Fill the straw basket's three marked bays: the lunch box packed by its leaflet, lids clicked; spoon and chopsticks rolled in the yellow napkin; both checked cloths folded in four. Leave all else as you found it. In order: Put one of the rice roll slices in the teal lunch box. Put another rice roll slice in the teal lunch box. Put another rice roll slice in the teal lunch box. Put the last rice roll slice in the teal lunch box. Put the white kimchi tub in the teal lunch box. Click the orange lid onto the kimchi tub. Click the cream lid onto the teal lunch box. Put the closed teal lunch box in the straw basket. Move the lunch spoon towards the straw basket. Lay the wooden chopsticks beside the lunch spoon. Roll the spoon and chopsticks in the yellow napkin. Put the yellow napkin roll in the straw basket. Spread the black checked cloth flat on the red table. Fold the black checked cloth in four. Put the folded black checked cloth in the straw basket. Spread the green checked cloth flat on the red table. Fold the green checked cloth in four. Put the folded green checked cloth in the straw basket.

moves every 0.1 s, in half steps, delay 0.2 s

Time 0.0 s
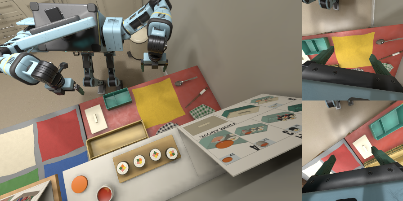C570 R404684323500600500600500502110e336651351 L513684363500600500600500503110e520643438

hold
R500498500
R500496500
R500492500e501502496 L500502500e502494501
R500488500e502500494 Le504492501
R500484500e503494499 Le506490502
R500482500e502490501 Le506488500
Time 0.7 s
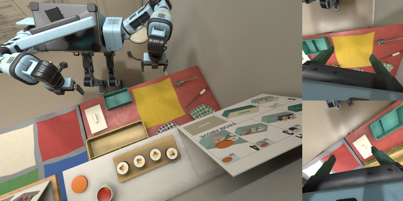C570 R404683323500600500600500502110e336651351 L513684363500600500600500503110e520642438

R499478502e502486501 Le506486502
R500474500e504482501 Le506484502
R500472500e504480501 Le508482500
R502470501e503476503 Le508482500
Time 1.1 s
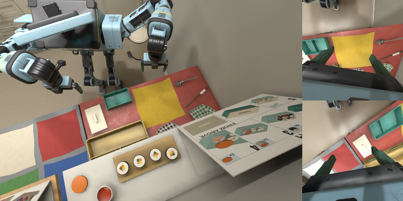C570 R404678324500600500600500502110e337649351 L514684363500600500600500503110e521640438

R502466501e505472504 Le508480500
R500462500e503470503 L500502500e508478500
R500462500e503468505 Le508476500
R500460500e503466505 Le508478500
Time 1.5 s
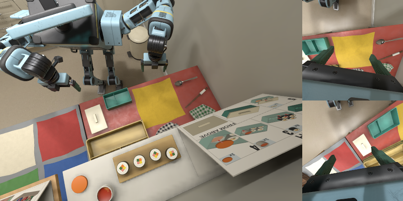C570 R404671324500600500600500502110e338644351 L514685363500600501600500503110e523636438

R500458500e505466506 Le509478499
R500458500498500499500e505464506 Le509478499
R500456500e505464506 L499502502e509478499
R500454500e506462506 Le509478499
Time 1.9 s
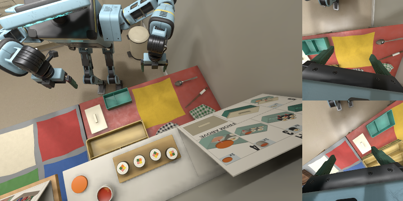C570 R404662324500600500600500502110e339636353 L514685363500600500600500503110e525630438

R500454500e508460509 Le509476497
R500458500e506462508 Le509476497
R500462500e504462508 Le509476497
R500462500e504462508 Le510476495
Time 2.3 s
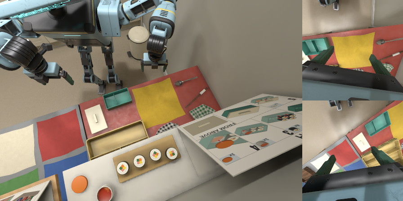C570 R404652324500600499600500502110e340628354 L514685363501600501600499503110e527625438

R500458500e506460508 Le510476495
R500458500e505460510 L498500499e510478495
R500460500e505460510 Le510480495
R500462500e505460512 Le510482495
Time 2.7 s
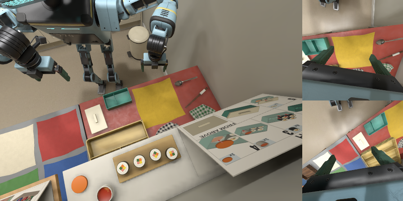C570 R404643324500600499600500502110e341619356 L514685363501600501600499503110e529620437

R500464500e505460512 L500498500e509484497
R500468500e505464512 Le509486497
R500470500e505466512 Le509488497
R500474500e506468514 Le509490497
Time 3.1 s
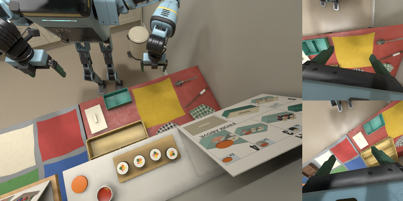C570 R404634324500600499600500502110e342610359 L513685363501600501600499503110e531616436

R500478500e506472514 L500498500e509494499
R500482500e507478513 Le506498500
R501486498e507484511 Le504498501
R501492498e506490506 L499498502
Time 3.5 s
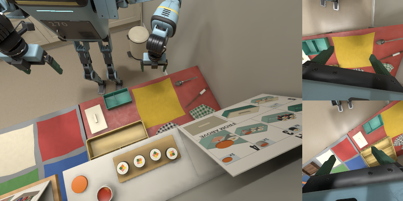C570 R404628324500600499600500502110e343603361 L513685363501600501600499503110e533614435

R500490500500500500500
R500496500
R501502498
hold
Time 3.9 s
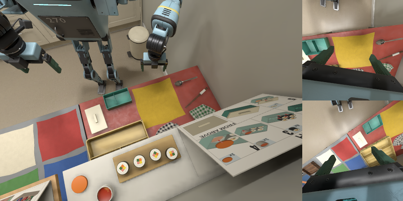C570 R404626324500600499600500502110e344600363 L514684363501600501600499503110e534613435

R499496502500500500500
hold
hold
R460496507497506501495e446482500 L480500498499500502500
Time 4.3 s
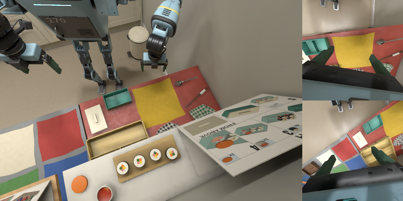C570 R404627323500600500600500502110e345601363 L514684363501600501600499503110e534613435

R420496515493512502490e395464501 L459500498
R399496517493514502500e380452515 L448498499
R400500519496514501495e390466516 L447498496
R406494519496516501500 L451498495
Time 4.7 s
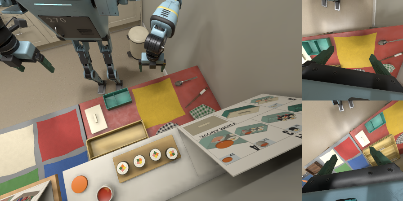C570 R396626325499600497600501497100e333597363 L510685362500600500600500503110e534613433

R409496518495514503495 L453500498
R407494517493514502500 L453498496
R404496519493514502495 L453498498
R404496519493514502500e413498536 L451498497
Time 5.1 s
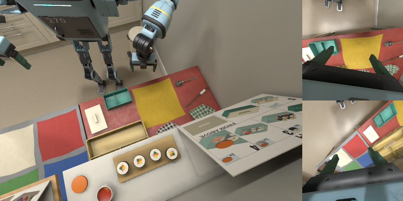C570 R375626329498600493599501486090e310593367 L498685362500600500600500503110e532608428

R405496517495514503495e423484547 L451498497
R407496517495514503500e426488550 L453500498
R406500519495514503495e428506545 L454502498
R407498517493514502500e430514545 L453500496
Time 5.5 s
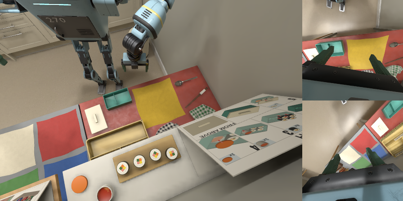C570 R354625333495599487597501476080e291591375 L487684361501600500600499503110e527601420

R405494517493514502495 L451498495499502502500
R404496519495514503500 L451498497
R406496519495514503495 L453498498
R407498517493514502500 L453500498
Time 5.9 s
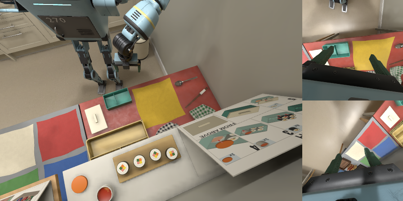C570 R333625337493598483594501465070e275594386 L477685360500600500600500503110e522596412

R407498517493516502495e448526553 L453500496
R407496517495516503500e454524553 L453498496
R413496517495512503500e459526550 L457500497
R446498511495508503500e476518530 L473500500
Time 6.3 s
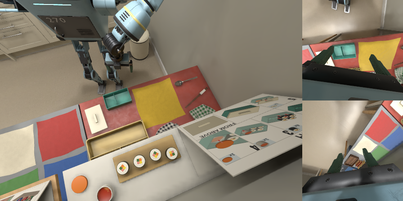C570 R312624341489597480589500455060e262601397 L466684359500600500600500502110e516592405

hold
hold
L503500499
R500500500
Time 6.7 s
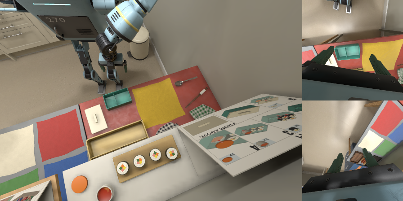C570 R299624344487597477586500449060e257604404 L459684359500600500600500502110e511589400

hold
hold
R498500499
L501500498
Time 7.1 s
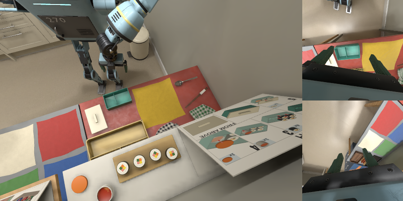C570 R300624344486596477586500449060e257604404 L460684359500600500600500502110e512589400

hold
hold
hold
B503502500
B512507500
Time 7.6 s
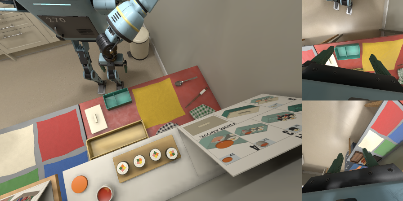C570 R299624344486596477586500449060e257604404 L460684359500600500600500502110e512589400

L501500498 B524514500
B535521501
B544526501
B549530501
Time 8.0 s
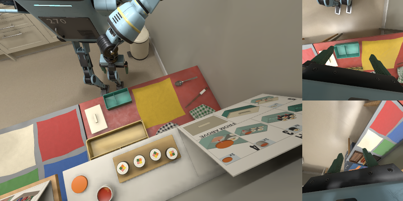C570 R302624340487596477586500449060e260604399 L462684355500600499600500502110e515589395

B550531500
B548529500
B543526500
B535521501
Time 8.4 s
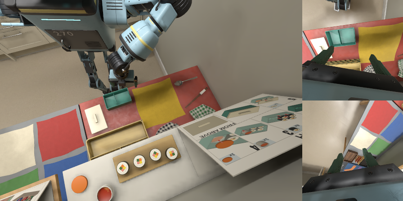C570 R316624318486596477586500449060e273604378 L476684333500600500600500502110e528589375

B525514501
B512507500
B502502502
B499499509
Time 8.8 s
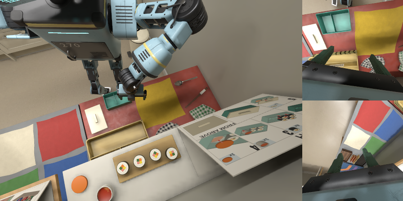C570 R327624301486597478586501449060e283604362 L487685317499600500600501503110e538589359

B499499518
B500500527
B501501536
B501500544
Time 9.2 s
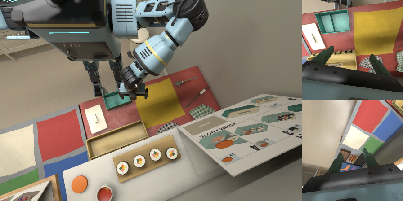C570 R329624300487596477588500452060e285604358 L489684320500600499600500505110e539589362

B500500551
B500500558
B500500564
B500500569
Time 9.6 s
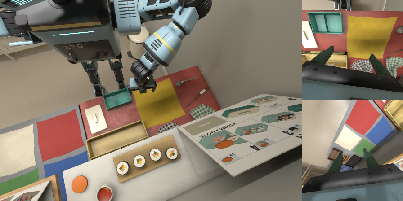C570 R344624288490596476593500464060e292604341 L500684329500600500598500518110e544589379

B500500572
B500500576
B500500579
B500500580
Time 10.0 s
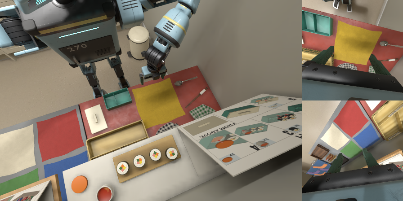C570 R367624277495597474598500481060e308604317 L512684346500600499593500536110e547589406

B500500580
B500500579
B500500577
B500500574
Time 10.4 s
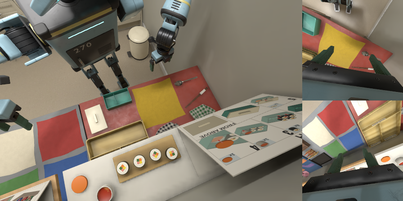C570 R404624268502597474600500508060e334604293 L525684374500600499580500560110e543589438

B500500571
B500500566
B500500561
B500500554
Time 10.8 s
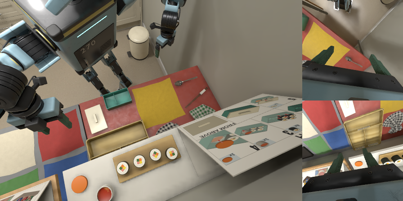C570 R435624269508597475595500531060e362604277 L529684400500600499564500577110e532589466

B500500547
B500500539
B500500531
B500500522
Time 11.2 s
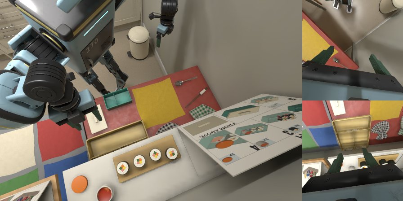C570 R458624274512596477588500547060e384604269 L529684419500600499550500587110e520589485

B500500513
hold
hold
R502500494
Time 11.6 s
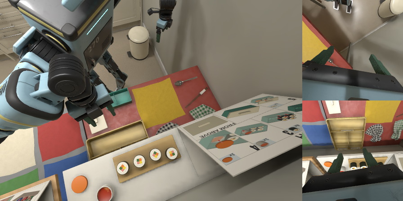C570 R468624278514596478585500553060e395604267 L527684427500600499544500590110e514589492

R513504471
R525510445
R531512432
R532512430500502500497
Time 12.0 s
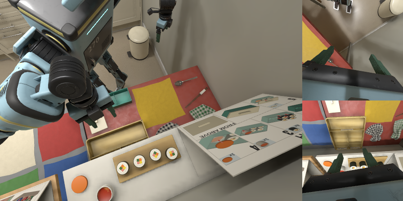C570 R469624275514596478585500553060e395605267 L527684427500600500544500590110e514589492

R531510432
R529510432
R529510432
R531512432e524496503
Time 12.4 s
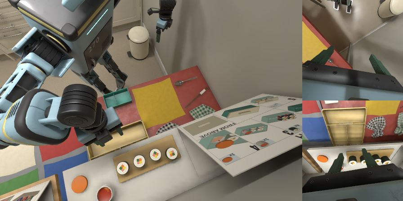C570 R476627260513597478585500552057e399606266 L527684427500600500544500590110e514589492

R531510432
R530508436500502500500
R518506462
R506502487
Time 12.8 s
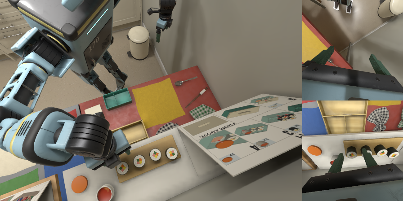C570 R482629244513597478585500552057e405606267 L527684427500600500544500590110e514589492

hold
hold
hold
R502500501
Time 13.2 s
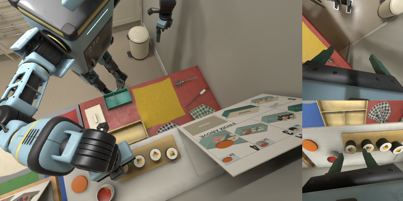C570 R484630239513597478586500552057e408606267 L527684427500600500544500590110e514589492

R505500504
hold
hold
hold
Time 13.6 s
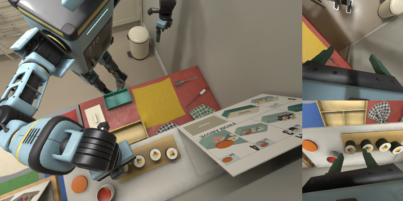C570 R485630240513597478586500552057e408606267 L527684427500600500544500590110e514589492

R499510496500500500497
R500518492
R499524489
R499522491
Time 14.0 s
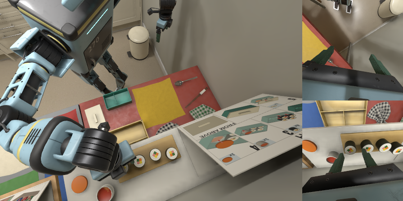C570 R485632239513597478586500552054e408606267 L527684427500600500544500590110e514589492

R499520496
R500516500
R500516500500500500497
R500518500500500500497
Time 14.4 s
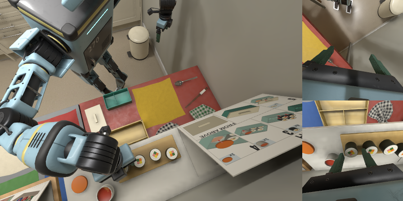C570 R485636238513597478586500552054e407609266 L527684427500600500544500590110e514589492

R501516498
hold
hold
hold
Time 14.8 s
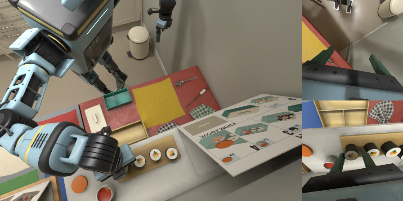C570 R485639238513597478586500552051e406610266 L527684427500600500544500590110e514589492

hold
hold
hold
R500500500500500500497
hold
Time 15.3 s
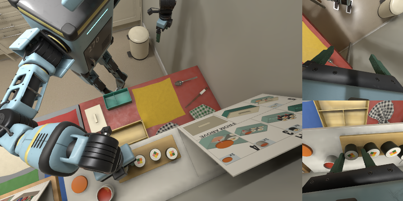C570 R485639238513597478586500552051e406610266 L527684427500600500544500590110e514589492

R500500500500500500497
R500500500
R500500500500500500497
hold
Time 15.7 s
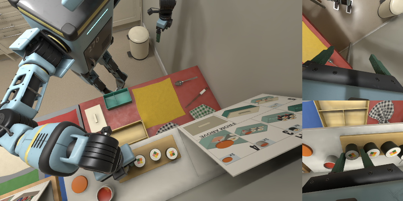C570 R485639238513597478586500551045e406610266 L527684427500600500544500590110e514589492

R500500500500500500497
hold
hold
R500500500500500500497
hold
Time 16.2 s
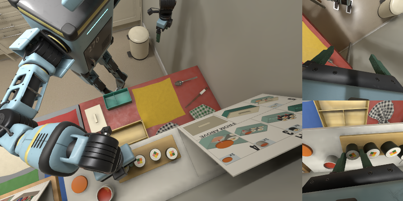C570 R485639238513597478586500552040e406610266 L527684427500600500544500590110e514589492

hold
R500500500500500500497
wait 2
R499494502
R499488502500500500497
R499486504
R498486508
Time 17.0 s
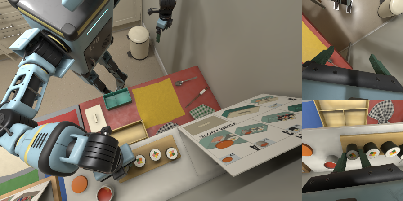C570 R485638238513597478586500552037e406610266 L527684427500600500544500590110e514589492

R489486522
R480488538
R473488546500500500497
R474490551
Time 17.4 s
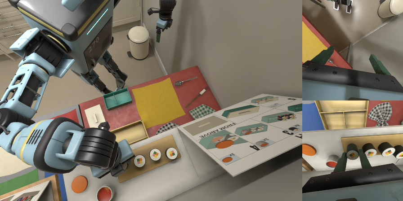C570 R483635241513597478586500552036e405609266 L527684427500600500544500590110e514589492

R477500560e473500500
R478512573502504501500e475502499
R478516579e479500500
R480520578500504500500e484502499
